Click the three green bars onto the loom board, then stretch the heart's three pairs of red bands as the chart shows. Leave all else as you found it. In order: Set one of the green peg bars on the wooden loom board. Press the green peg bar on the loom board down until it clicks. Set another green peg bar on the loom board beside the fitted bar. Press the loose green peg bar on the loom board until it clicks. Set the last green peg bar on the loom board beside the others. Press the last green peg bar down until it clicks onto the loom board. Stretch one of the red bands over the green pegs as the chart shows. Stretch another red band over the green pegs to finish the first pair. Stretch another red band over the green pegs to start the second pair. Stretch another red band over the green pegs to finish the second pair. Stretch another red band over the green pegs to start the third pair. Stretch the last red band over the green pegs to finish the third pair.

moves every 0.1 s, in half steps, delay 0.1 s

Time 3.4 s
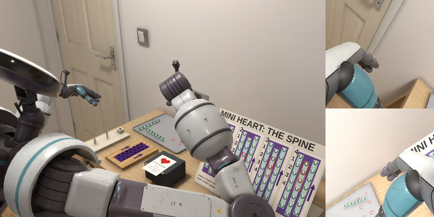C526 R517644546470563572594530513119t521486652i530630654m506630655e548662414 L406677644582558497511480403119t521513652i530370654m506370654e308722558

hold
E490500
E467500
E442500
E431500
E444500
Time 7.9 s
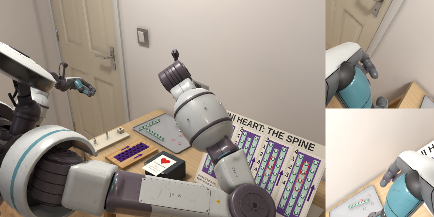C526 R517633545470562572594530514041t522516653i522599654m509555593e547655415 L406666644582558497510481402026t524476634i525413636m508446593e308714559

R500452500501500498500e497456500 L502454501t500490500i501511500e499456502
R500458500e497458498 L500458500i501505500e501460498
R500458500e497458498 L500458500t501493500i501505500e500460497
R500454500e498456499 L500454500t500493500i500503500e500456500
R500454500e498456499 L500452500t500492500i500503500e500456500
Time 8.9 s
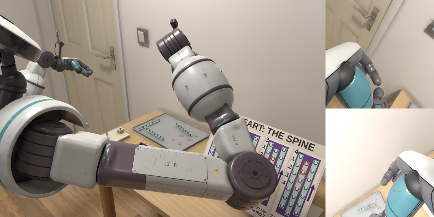C526 R517608545470562572595530514046t520513652i521603653m509554593e546631414 L406641644582557498510481402000t525457631i528433632m509446590e308690559

R500462500e495458496 L500462500t499499502i499494503e501458496
R500462500e495458493 L500462500e502458494
R500462500e493456492 L500462500e502456494
R500470500e493456489 L498470499499500502500e500458490
R502482501e493464487 L497482500e498466486
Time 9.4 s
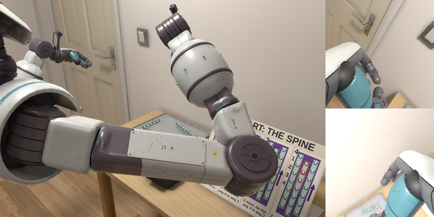C526 R517597545470562572594530514046t520513652i521603653m509554593e544619413 L406631644582557497510481402000t524457633i527427635m508446593e308678558

R502494501499500502500e493482492 L499496502e499482489
R502504501 L502504501
hold
L500496500500500500500
R498494499
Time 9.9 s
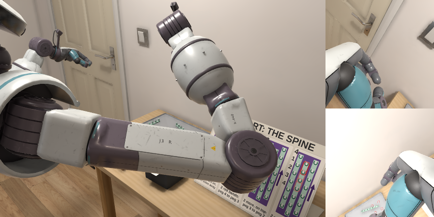C526 R518597546469563572594531514046t520513652i521603653m509554593e543615411 L406631644582558497510480402000t524457633i527427635m508446593e308674556

hold
Le486490504
L502498501e460474509
Le442460512
Le437456511
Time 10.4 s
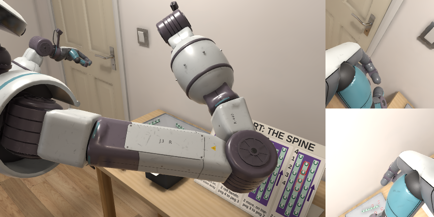C526 R518596546469562572594530514046t520513652i521603653m509554593e543615411 L406630644582558497510480403000t524457633i527427635m508446593e304671557

L498498499500500500500e438454510
Le441450509
Le444448509
Le447446509
L500500500e448444510
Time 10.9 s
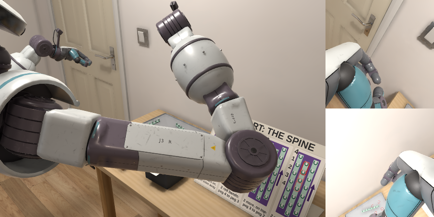C526 R517596545469562572594530514046t520513652i521603653m509554593e543614411 L406630644581558497511480402000t524456633i527427635m508446593e288658560

L500498500e453442511
Le457442509
Le461442507
hold
hold
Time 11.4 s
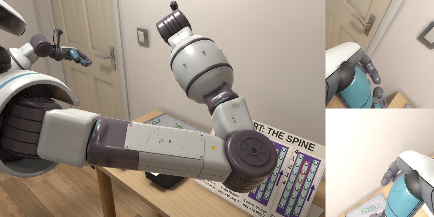C526 R517596546469562572594530514046t520513652i521603653m509554593e543614411 L406630644581558497511481402000t524456633i527427635m508446593e275642563

hold
hold
hold
hold
B500500496
B500500484
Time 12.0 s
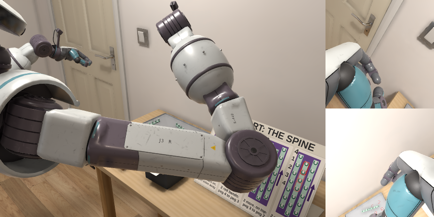C526 R517596546469562572594530514046t520513652i521603653m509554593e543614411 L406630644581558497510481402000t524456633i527427635m508446593e275642563

B500500467
B500500451
B500500440
B500500436
B500500437
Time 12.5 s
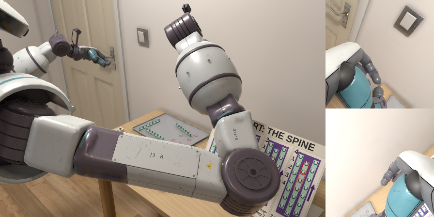C526 R532596525480563575595530500046t520513652i521603653m509554593e538614388 L435630638580558486497480402000t524456633i527427635m508446593e293642575

B500500442
B500500453
B500500468
B500500485
hold
